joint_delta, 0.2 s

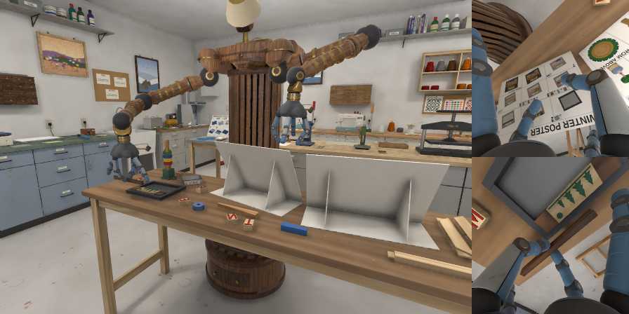R joints 52 70 -101 87 69 -78 37, 711 -320 885, 1 0 -100, 100 3 1, 9, tips 0 -14 179, 136 0 166, 0 14 179, -136 0 166. L joints 91 108 -110 143 87 -60 -34, 391 397 1083, 1 -6 -100, -12 99 -7, 63, tips 0 41 179, 143 0 160, 0 -41 179, -145 0 159. Torso joints 449. Base. Camera 1493 707 1236, -87 -46 -20, -47 88 0

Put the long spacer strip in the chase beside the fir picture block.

R507488481586475483586491t500502499i500500500m500496498 L543488448474462516360499t500500500i504500496m500500500r498500498 B500500500
